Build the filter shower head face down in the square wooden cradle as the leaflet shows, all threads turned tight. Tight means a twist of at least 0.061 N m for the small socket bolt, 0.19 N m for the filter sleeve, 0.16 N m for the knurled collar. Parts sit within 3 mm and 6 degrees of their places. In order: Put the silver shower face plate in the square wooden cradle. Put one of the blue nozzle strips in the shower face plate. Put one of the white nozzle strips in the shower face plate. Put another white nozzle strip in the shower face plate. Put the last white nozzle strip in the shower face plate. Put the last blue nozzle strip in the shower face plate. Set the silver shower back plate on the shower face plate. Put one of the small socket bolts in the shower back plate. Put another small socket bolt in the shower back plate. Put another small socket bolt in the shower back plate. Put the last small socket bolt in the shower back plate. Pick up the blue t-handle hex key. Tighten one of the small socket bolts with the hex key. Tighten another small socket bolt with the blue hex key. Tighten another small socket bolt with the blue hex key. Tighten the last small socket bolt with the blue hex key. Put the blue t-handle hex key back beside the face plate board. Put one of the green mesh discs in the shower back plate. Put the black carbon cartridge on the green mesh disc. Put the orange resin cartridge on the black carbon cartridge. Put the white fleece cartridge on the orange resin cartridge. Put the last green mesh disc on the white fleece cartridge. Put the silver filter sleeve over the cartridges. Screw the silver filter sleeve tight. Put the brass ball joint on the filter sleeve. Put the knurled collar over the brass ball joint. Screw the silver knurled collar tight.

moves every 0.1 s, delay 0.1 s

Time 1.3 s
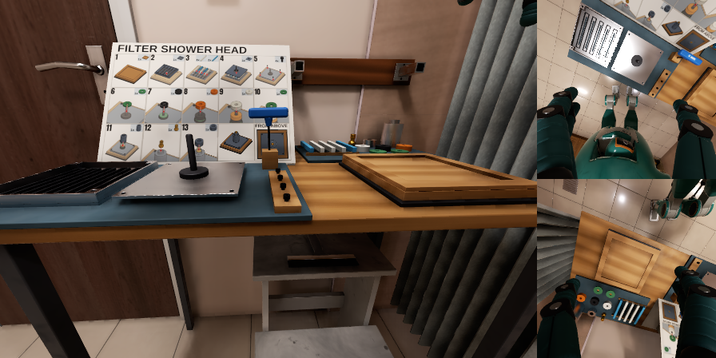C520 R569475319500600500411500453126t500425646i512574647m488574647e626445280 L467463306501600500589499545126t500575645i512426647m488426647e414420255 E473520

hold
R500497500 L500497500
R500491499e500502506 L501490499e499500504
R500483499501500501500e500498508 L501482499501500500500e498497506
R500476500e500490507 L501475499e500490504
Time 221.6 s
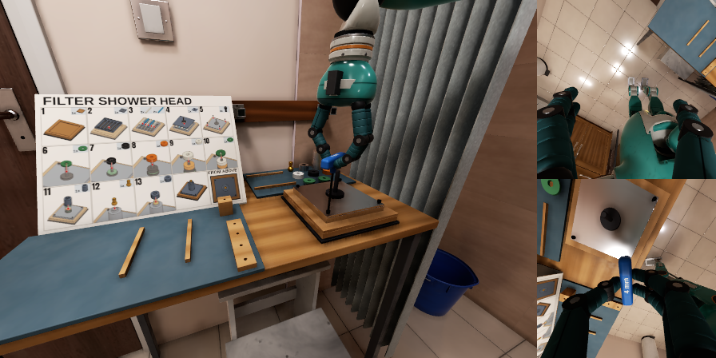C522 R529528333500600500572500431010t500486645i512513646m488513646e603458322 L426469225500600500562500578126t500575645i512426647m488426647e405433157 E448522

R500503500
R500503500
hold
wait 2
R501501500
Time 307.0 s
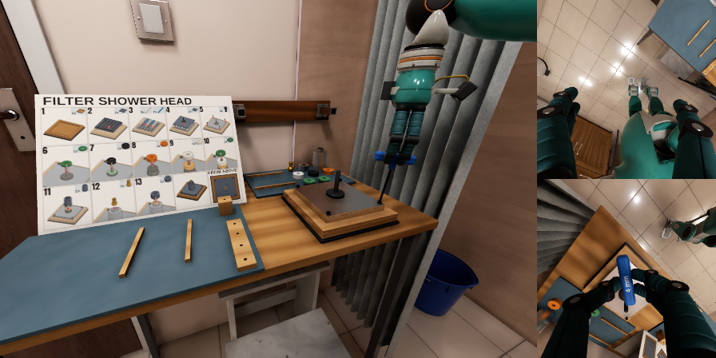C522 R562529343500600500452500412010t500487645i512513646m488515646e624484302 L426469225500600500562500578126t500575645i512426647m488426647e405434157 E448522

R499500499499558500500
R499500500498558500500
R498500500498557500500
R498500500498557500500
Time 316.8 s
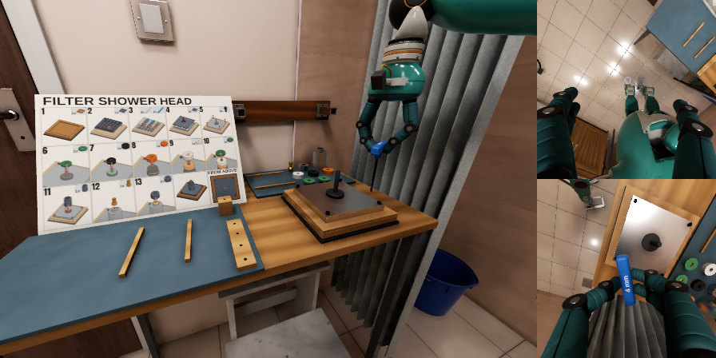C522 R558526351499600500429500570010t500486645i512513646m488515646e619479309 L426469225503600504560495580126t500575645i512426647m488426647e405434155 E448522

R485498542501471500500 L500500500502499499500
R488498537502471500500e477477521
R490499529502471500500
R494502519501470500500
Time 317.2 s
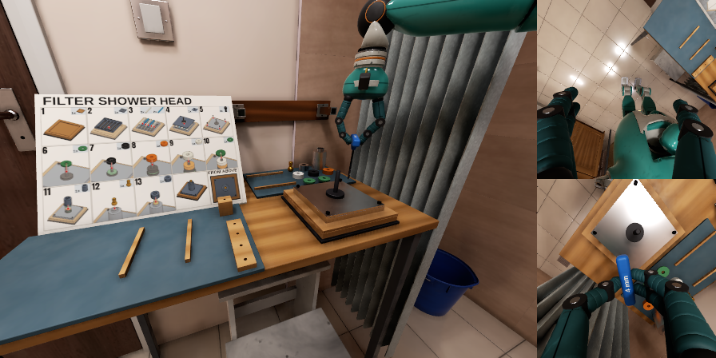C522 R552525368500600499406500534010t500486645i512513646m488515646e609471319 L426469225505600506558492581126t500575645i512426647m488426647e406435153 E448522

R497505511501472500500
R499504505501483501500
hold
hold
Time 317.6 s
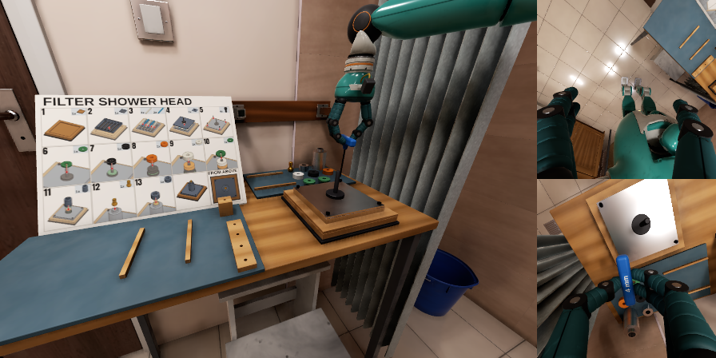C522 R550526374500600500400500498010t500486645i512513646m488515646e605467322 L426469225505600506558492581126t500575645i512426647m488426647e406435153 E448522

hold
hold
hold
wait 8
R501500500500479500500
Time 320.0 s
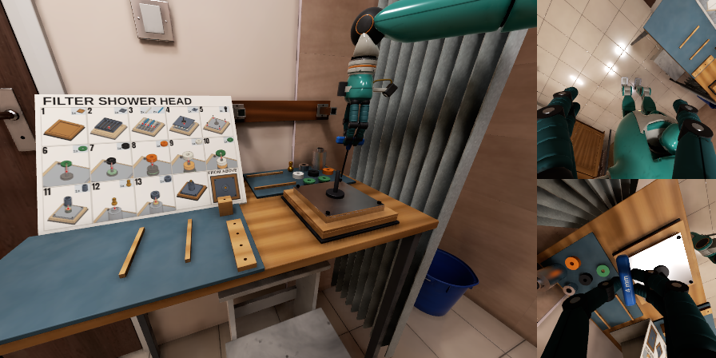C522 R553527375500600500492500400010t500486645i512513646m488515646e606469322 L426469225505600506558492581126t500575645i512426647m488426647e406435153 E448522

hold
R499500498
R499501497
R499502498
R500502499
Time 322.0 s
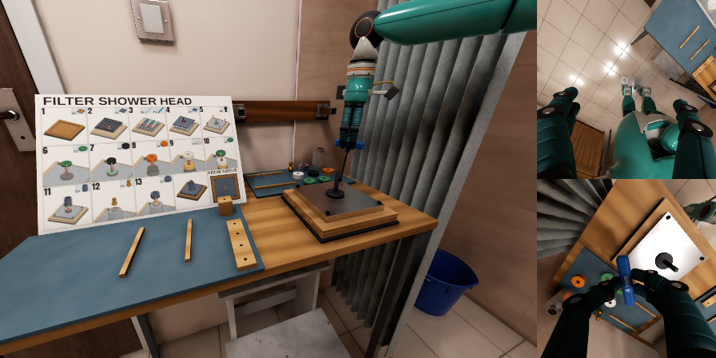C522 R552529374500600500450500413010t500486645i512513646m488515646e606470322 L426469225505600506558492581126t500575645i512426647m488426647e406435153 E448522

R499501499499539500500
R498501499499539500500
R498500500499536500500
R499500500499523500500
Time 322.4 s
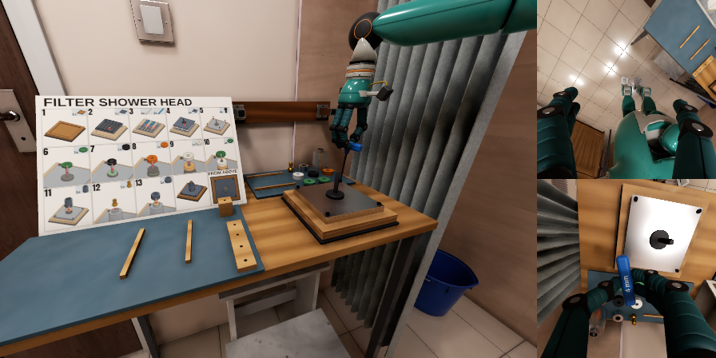C522 R551529374500600500411500454010t500486645i512513646m488515646e606470322 L426470225505600506558492581126t500575645i512426647m488426647e406435153 E448522

hold
hold
hold
R499501501500524500500e499495500
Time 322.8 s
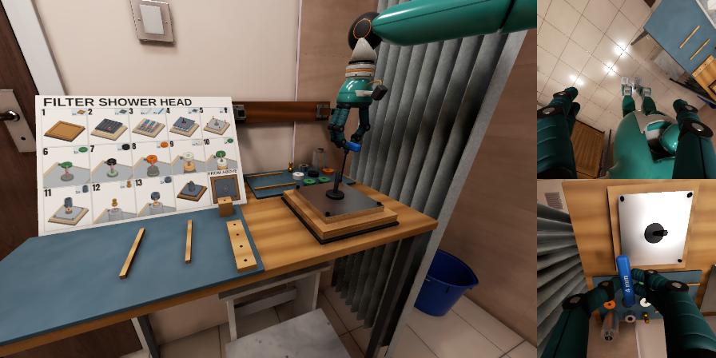C522 R551529374500600500406500467010t500486645i512513646m488515646e605469322 L426470225505600506558492581126t500575645i512426647m488426647e406435153 E448522

R498501501499548500500
R498500501499557500500
R498500502499558500500
R499501503499558500500e497493501
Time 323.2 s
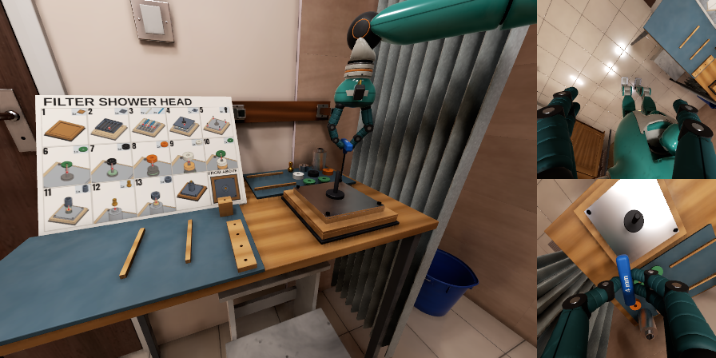C522 R551529374500600500405500532010t500486645i512513646m488515646e605468322 L426469225505600506558492581126t500575645i512426647m488426647e406435153 E448522

R500501503499558500500
R501500502499559500500
R501500502499559500500
R502501502499558500500
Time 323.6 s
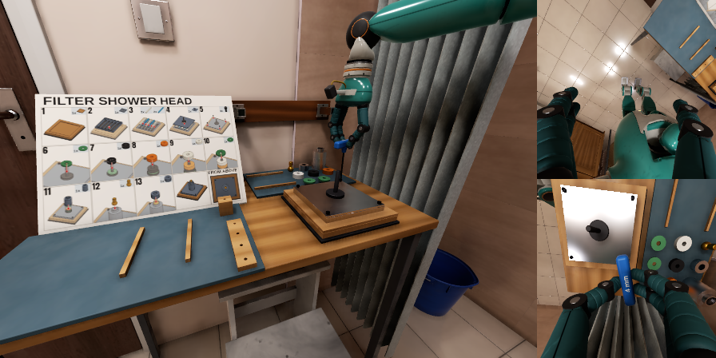C522 R551529375500600500463500593010t500486645i512513646m488515646e604465323 L426469225505600506558492581126t500575645i512426647m488426647e406435153 E448522

R502500501499558500500e500495499
R502500500499558500500
R502500500499558500500
R502500500499558500500
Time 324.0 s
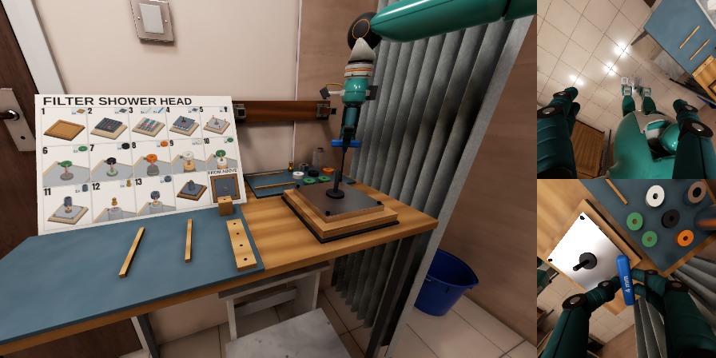C522 R551529375500600500546500589010t500486645i512513646m488515646e604464323 L426469225505600506558492581126t500575645i512426647m488426647e406435153 E448522

R501500499499558500500
R501500498499558500500
R501500499499558499500e500495499
R500500499499558499500
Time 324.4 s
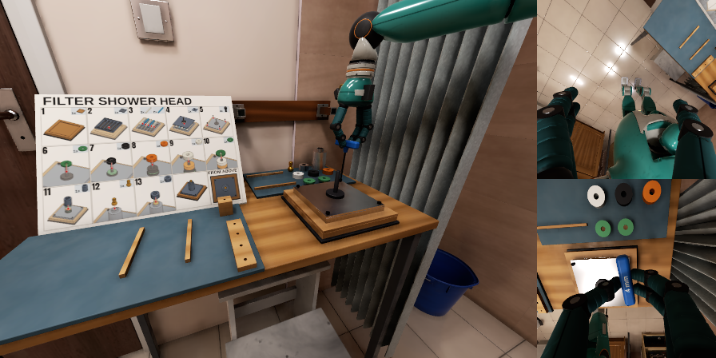C522 R552529375500600501597500523010t500486645i512513646m488515646e605465322 L426469225505600506558492581126t500575645i512426647m488426647e406435153 E448522

R500500499499552500500
R500500500499520500500i500487495m500480491
R500500500500488500500
R500497500500483500500
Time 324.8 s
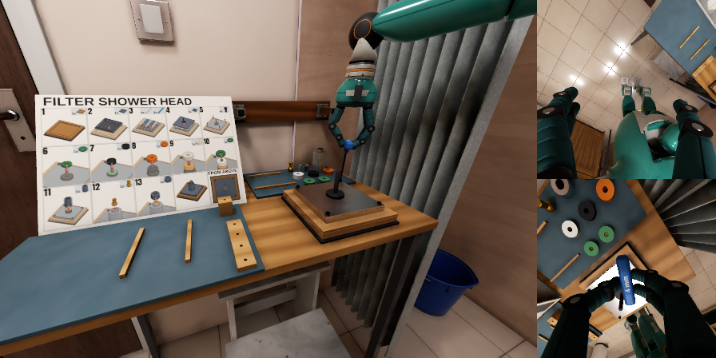C522 R552529375500600500597500475010t500486645i512513646m488515646e605464322 L426469225505600506558492581126t500575645i512426647m488426647e406435153 E448522

R500494500500489500500
R500495500500474500500
R500498501501454500500e500500500
R500500501501444500500
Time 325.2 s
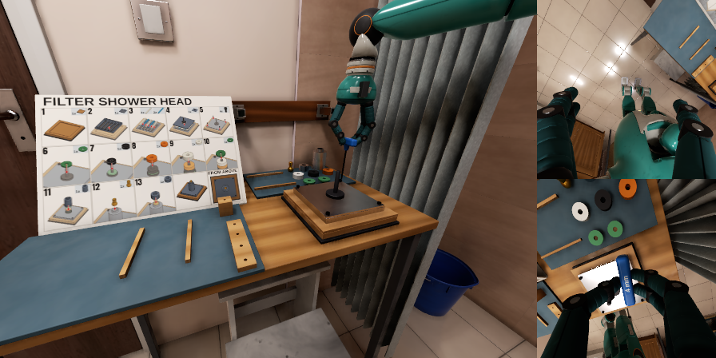C522 R552527375500600500599500511010t500486645i512513646m488515646e605465322 L426469225505600506558492581126t500575645i512426647m488426647e406435153 E448522

R499500501501442500500
R499500501501441500500e499501501
R499500501501441500500
R499499500501441500500e499498500
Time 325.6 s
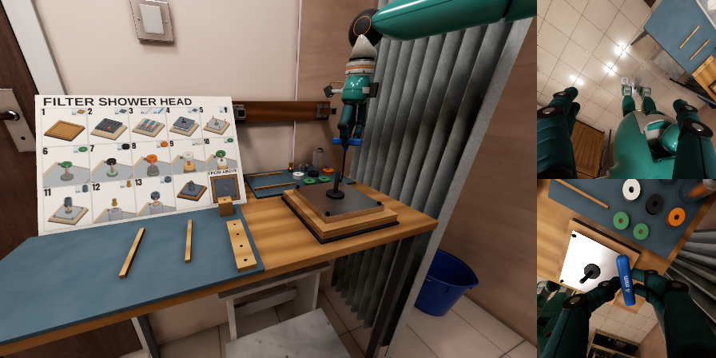C522 R552528375500600500557500582010t500486645i512513646m488515646e605465322 L426469225504600506558492581126t500575645i512426647m488426647e406435153 E448522

R499500500501441500500
R499500500501441500500
R499499500501441501500
R500500499501441500500e500500500
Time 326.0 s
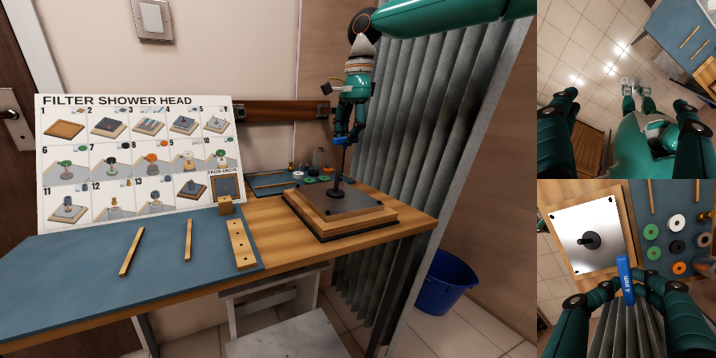C522 R551527375500600500473500596010t500486645i512513646m488515646e604465323 L426469225504600506558492581126t500575645i512426647m488426647e405435153 E448522

R499500499501441500500
R499499499501441500500
R500500499501441500500
R500500499501441500500
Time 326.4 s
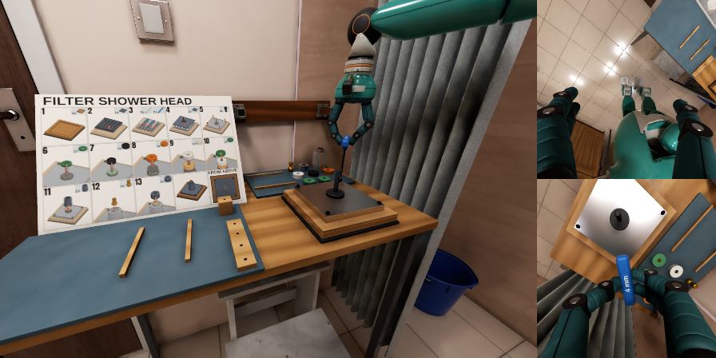C522 R551527375500600500409500541010t500486645i512513646m488515646e604466323 L426469225505600506558492581126t500575645i512426647m488426647e406435153 E448522

R500500499501441500500e500501500
R500499499501441500500
R500499499501441500500
R500500500501441500500e502503499
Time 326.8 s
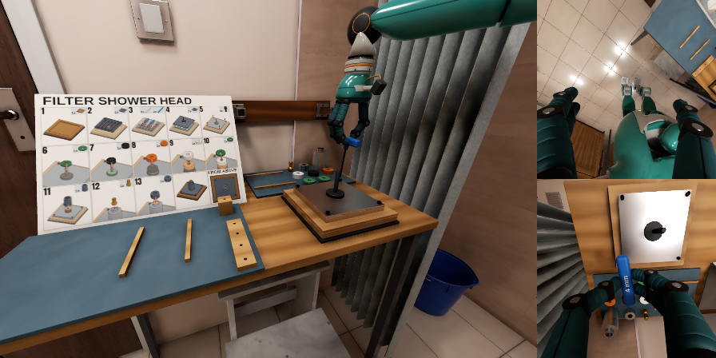C522 R551527375501600500410500457010t500486645i512513646m488515646e605467323 L426469225505600506558492581126t500575645i512426647m488426647e405435153 E448522

R501500500501441500500
R501500500501442500500e501501499
R501501499501441500500
R501499500501441500500e502504499
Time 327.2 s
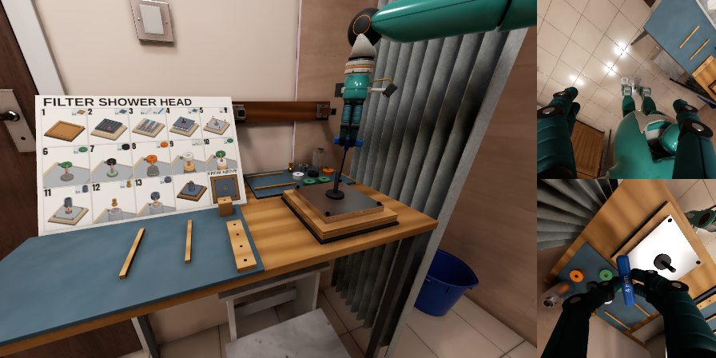C522 R551527374501600500475500403010t500486645i512513646m488515646e605469323 L426469225505600506558492581126t500575645i512426647m488426647e406435153 E448522

R501498500501445501500
R501502500501465500500
R501504500
R499501501500498500500
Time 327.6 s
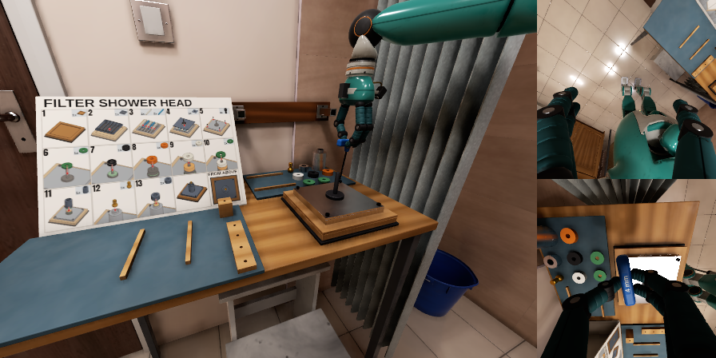C522 R552528374501600500537500407010t500486645i512513646m488515646e605471322 L426470225505600506558492581126t500575645i512426647m488426647e406435153 E448522

hold
R500500500
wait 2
R502500501
R504500502
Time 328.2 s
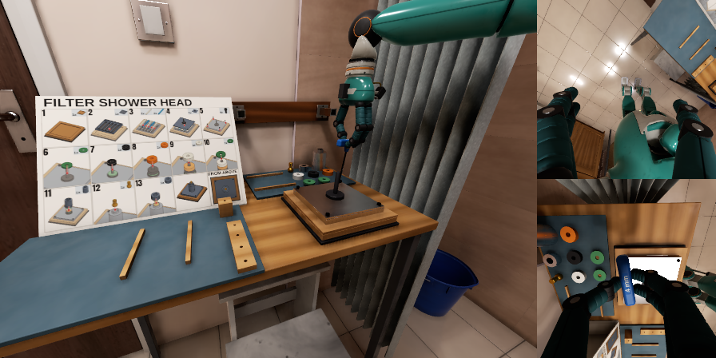C522 R552528375500600500538500407010t500486645i512513646m488515646e605471322 L426470225505600506558492581126t500575645i512426647m488426647e406435153 E448522

hold
R501501501
hold
hold
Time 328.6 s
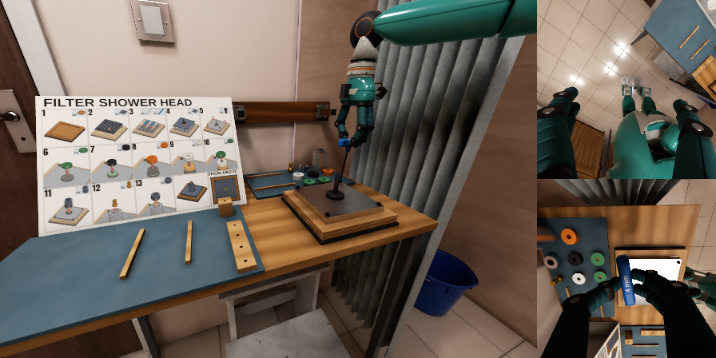C522 R553528375500600500537500407010t500486645i512513646m488515646e606472322 L426470225504600506558492581126t500575645i512426647m488426647e406435153 E448522

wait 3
R499501500
R500502500
R500503500
R500503500
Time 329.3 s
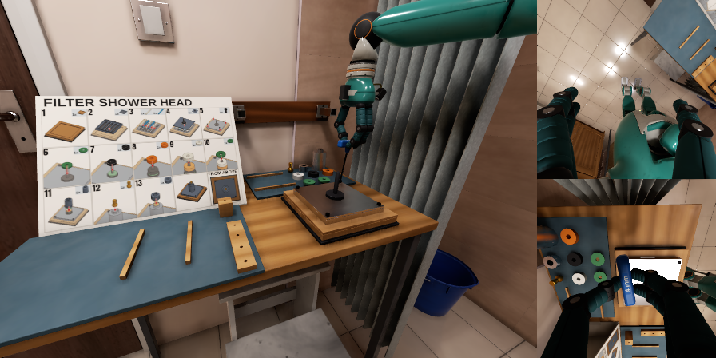C522 R553529375501600500538500407010t500486645i512513646m488515646e605472322 L426470225505600506558492581126t500575645i512426647m488426647e406435153 E448522

R500502500
hold
hold
R500501499500523500500e500495499
R500501498499547500500
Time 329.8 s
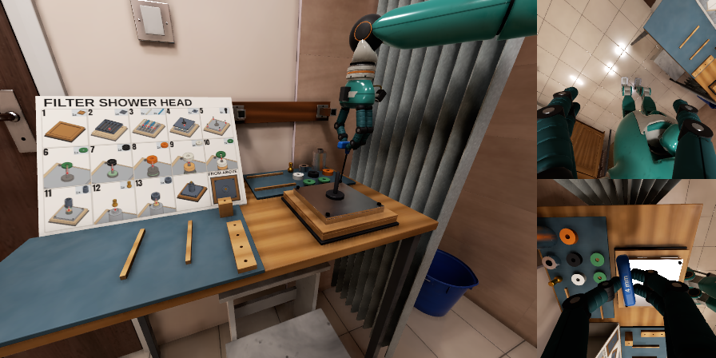C522 R553530375500600500538500407010t500486645i512513646m488515646e606472322 L426470225505600506558492581126t500575645i512426647m488426647e406435153 E448522

R500501497499557500500
R499501498499558500500
R499501498498557500500
R498501498498557500500e500497500
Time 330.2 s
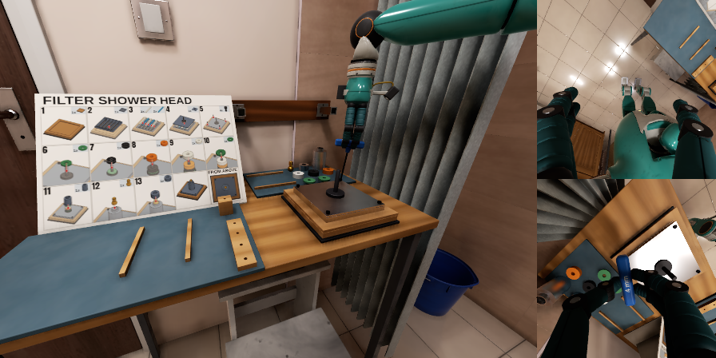C522 R552529374500600500463500407010t500486645i512513646m488515646e606470322 L426469225504600506558492581126t500575645i512426647m488426647e405435153 E448522

R498501499499557500500
R498501500499558500500
R498501500499557500500m500481492e499496500
R498501500499557501500
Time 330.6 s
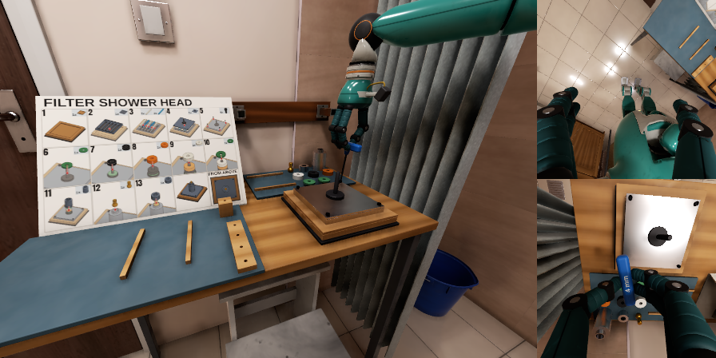C522 R552530374500600500406500466010t500486645i512513646m488515646e606470322 L426470225505600506558492581126t500575645i512426647m488426647e406435153 E448522

R498501501498558501500
R498501502498558500500e498495501
R498501502499557500500
R499501502499557500500
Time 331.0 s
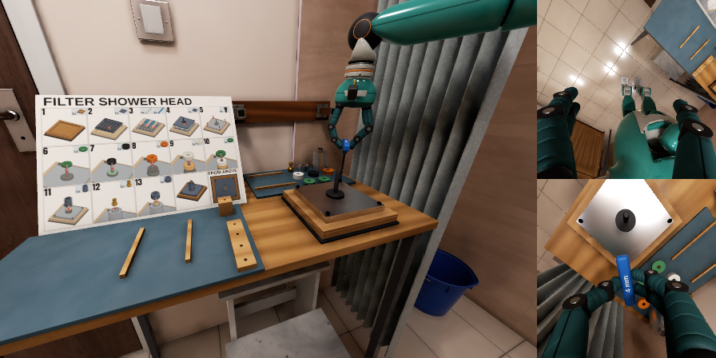C522 R551529374499600500412500548010t500486645i512513646m488515646e605468322 L426469225504600506558492581126t500575645i512426647m488426647e406435153 E448522

R499501502499558500500e498494500
R500501503499558500500
R500501503499557500500
R501501503499557501500
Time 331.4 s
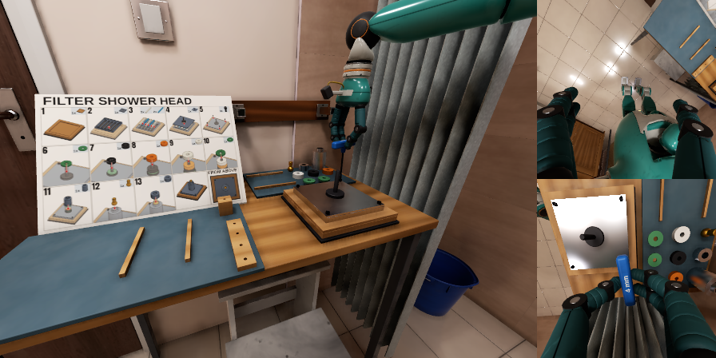C522 R550529375500600501478499598010t500487645i512513646m488515646e604465323 L426469225505600506558492581126t500575645i512426647m488426647e405435153 E448522

R502501502499558501500e500497500
R502501502499558501500
R502501501499557500500
R502501501498557500500
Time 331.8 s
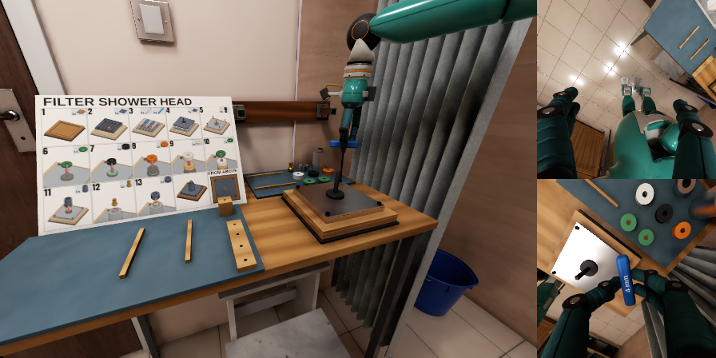C522 R551530376499600501559499581010t500487645i512513646m488515646e604465323 L426469225504600507559492581126t500575645i512426647m488426647e406435153 E448522

R502501501498558500500e499497500
R502501501499557500500
R503501500499557500500
R502501499499551500500
